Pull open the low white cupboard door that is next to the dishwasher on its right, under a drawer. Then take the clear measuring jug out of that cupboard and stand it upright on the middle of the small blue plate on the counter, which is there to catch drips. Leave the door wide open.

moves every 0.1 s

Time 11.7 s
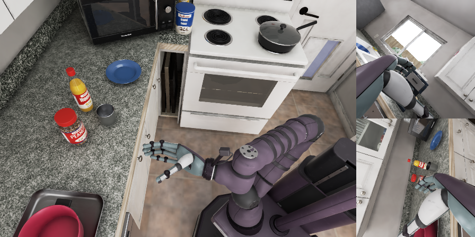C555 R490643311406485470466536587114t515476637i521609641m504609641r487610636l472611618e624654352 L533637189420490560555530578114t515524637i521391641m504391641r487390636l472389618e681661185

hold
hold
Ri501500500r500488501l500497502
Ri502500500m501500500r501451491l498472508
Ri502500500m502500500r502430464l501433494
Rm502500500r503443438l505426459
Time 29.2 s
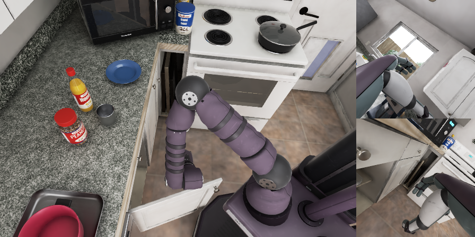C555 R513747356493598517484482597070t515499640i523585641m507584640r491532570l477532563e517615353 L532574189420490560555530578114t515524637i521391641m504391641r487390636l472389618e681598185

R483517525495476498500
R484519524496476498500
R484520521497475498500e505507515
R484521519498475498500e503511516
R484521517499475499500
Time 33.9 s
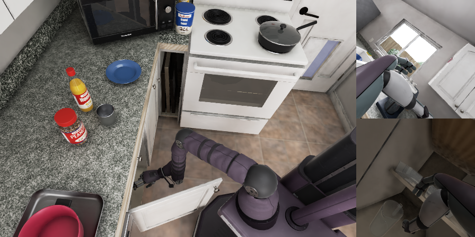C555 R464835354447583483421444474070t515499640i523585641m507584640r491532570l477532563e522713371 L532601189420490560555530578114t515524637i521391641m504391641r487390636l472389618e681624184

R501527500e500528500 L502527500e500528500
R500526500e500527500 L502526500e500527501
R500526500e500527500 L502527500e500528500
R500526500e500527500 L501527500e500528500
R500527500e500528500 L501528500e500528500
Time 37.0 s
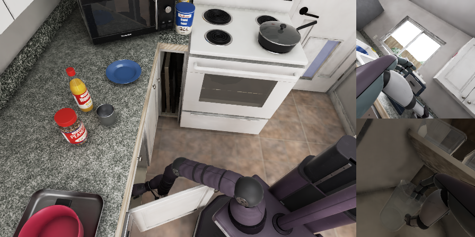C555 R443878348448584483420446475037t515513640i524564641m507565640r491532570l477532563e520759356 L532629189420490560555530578114t515524637i521391641m504391641r487390636l472389618e681653185

Rt500505500i500494500m500496500
Rt500505500i500494500m500496500
Rt500505500i500494500m500496500
R500499501t500505500i500494500m500496500
Rt500505500i500494500m500496500
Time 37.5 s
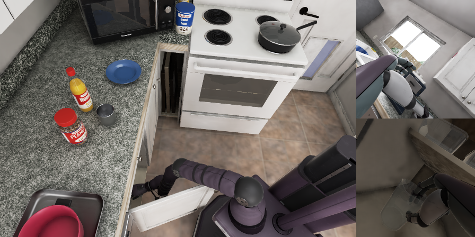C555 R443878347448584483420445475021t516520640i524554641m506559640r491532570l477532563e520760356 L532629189420490560555530578114t515524637i521391641m504391641r487390636l472389618e681653185

Rt499505500i500494500m500496500
Rt499505500i500494499m500495500
Rt500505500i499499499m500495500
Rt500505500m500495500
Rt500505500m500495500
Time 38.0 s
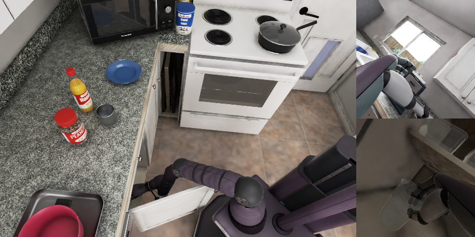C555 R443878348448584483420446475008t515528640i523549640m507552641r491532570l477532563e520760356 L532629189420490560555530578114t515524637i521391641m504391641r487390636l472389618e681653185

Rt500505500m500501500
Rt500506500m500502500
Rt501506498i500498499m499495498
Rt502517494i498492497m499487495r500501497l500500497
R500498500t503527488i497486493m499482491r500500496
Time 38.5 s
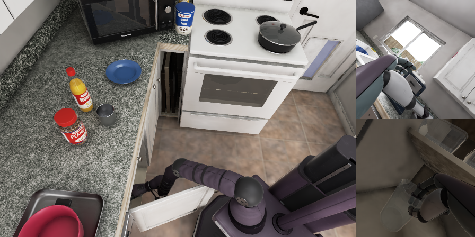C555 R443878348448584483420446475001t515534639i523549640m506551641r491532569l477532562e520760356 L532629189420490560555530578114t515524637i521391641m504391641r487390636l472389618e681653185

R502493501t503525490i497489495m499485492r500500496l500501497
R505486502t502523491i497489495m499488494r500501496l500501497
R510479505t501521492r500501496l500501497
R516476508500501501500t501519493i498489495m499489494r500501497l500501497
R525476514500504501500r500501497l500501497
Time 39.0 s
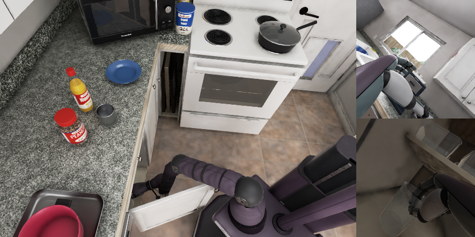C555 R445874349448584484420446475000t516535639i522549640m507549641r491534562l477533556e519753360 L532629189420490560555530578114t515524637i521391641m504391641r487390636l472389618e681653185

R533479520500506501500t500518494m498490495r500501497l500501497
R538482524500508501500t500517494i498489495r500501497l500501497
R539484525499508501500r500501497e512482527
R537485524499507501500
R533487521499506501500i498490495r500501499l500501499
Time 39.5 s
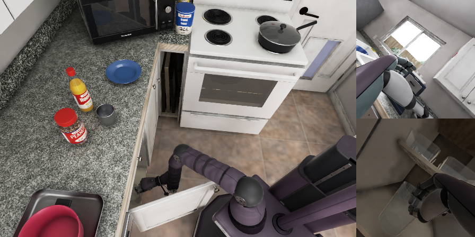C555 R460867357446583489418445483000t516535639i523549640m506549641r491535558l477535553e521744369 L532629189420490560555530578114t515524637i521391641m504391641r487390636l472389618e681653184

R522491514500504501500t500517494
hold
R505497503500501501500
hold
hold
